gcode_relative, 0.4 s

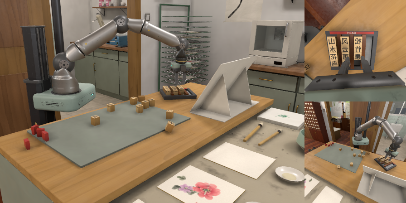R 656 240 84, -1 4 -100, 90 44 1, 35. Base. Camera 835 -1341 468, -21 93 -30, 98 22 1

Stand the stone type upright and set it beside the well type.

G91 G1 X-36.2 Y-24.5 Z1.8 A9.0 B5.1 C23.8 S34.9
